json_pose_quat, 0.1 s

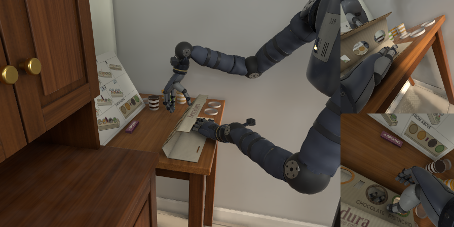R 537 -232 877, -43 20 -88, 88 -11 -46, 69, tips 15 3 124, 21 86 125, 4 87 126, -12 87 122, -28 89 109. L 411 -188 753, 17 -44 -88, -65 62 -44, 29, tips 56 -104 74, 26 -143 97, 4 -152 104, -18 -144 98, -39 -123 85. Base. Camera 393 803 1302, 16 -90 -40, -99 -17 -1
{"right": {"position": [0.537, -0.232, 0.877], "rotation": [0.224, -0.739, -0.628, 0.101], "gripper": 0.069, "thumb": [0.015, 0.003, 0.124], "index": [0.021, 0.086, 0.125], "middle": [0.004, 0.087, 0.126], "ring": [-0.012, 0.087, 0.122], "little": [-0.028, 0.089, 0.109]}, "left": {"position": [0.411, -0.188, 0.753], "rotation": [0.004, 0.362, -0.900, 0.244], "gripper": 0.029, "thumb": [0.056, -0.104, 0.074], "index": [0.026, -0.143, 0.097], "middle": [0.004, -0.152, 0.104], "ring": [-0.018, -0.144, 0.098], "little": [-0.039, -0.123, 0.085]}, "base": [0.000, 0.000, 0.000]}

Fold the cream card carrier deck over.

{"right": {"position": [0.567, -0.237, 0.887], "rotation": [0.203, -0.747, -0.631, 0.045], "gripper": 0.070, "thumb": [0.016, 0.003, 0.124], "middle": [0.004, 0.086, 0.126], "ring": [-0.012, 0.086, 0.122]}, "left": {"position": [0.409, -0.186, 0.732], "rotation": [0.046, 0.374, -0.901, 0.213], "middle": [0.004, -0.154, 0.101], "ring": [-0.021, -0.142, 0.099], "little": [-0.043, -0.104, 0.100]}}
